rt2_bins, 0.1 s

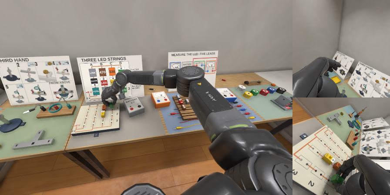R 600 -45 69, 15 -4 -99, 28 96 0, 13, tips 14 33 124, 24 61 125, 5 60 126, -10 43 56, -22 42 51. L 435 369 440, 77 -22 -60, -50 -79 -35, 96, tips 15 12 123, 21 -106 124, 4 -106 125, -13 -107 122, -28 -104 102. Base. Head -25 40. Camera 101 -35 560, 65 -33 -69, -43 -90 3

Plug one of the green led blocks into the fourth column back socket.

0 128 128 128 128 128 128 255 128 128 128 128 128 128 128 128 128 128 128 128 128 128 128 128 128 128 128 128 128 0 128 128 128 128 128 128 128 128 128 128 128 128 128 128 128 128 128 128 128 128
